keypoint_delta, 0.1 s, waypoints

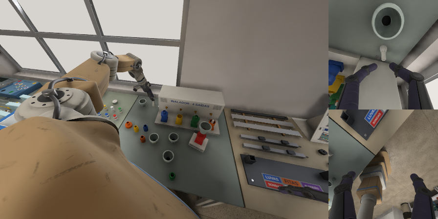R 369 375 -13, -9 100 -5, 45 0 -89, 126, tips 0 -74 146, 0 74 147. L -87 528 642, 37 93 7, -19 0 98, 27, tips 0 22 146, 0 -22 146. Base. Head 48 45. Camera 611, 0 72 70, 100 0 0

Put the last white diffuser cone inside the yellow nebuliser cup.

R500500500499500500500500501t500500500i500500500 L498510501501499506502499497t500500500i500500500 E496500
